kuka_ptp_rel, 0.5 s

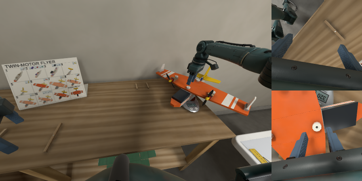R joints 106 44 -115 50 108 -87 -30, 580 -431 167, 0 0 -100, -55 84 0, 44. L joints -7 99 22 129 106 -96 -18, 311 348 209, 0 -1 -100, 86 51 0, 107. Torso joints 373. Base. Head -7 38. Camera 115 -11 494, 78 -10 -62, -13 -99 0

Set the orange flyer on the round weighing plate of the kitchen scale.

R: PTP_REL {A1 8.62, A2 5.71, A3 -0.57, A4 12.98, A5 -0.79, A6 -4.48, A7 -1.38}
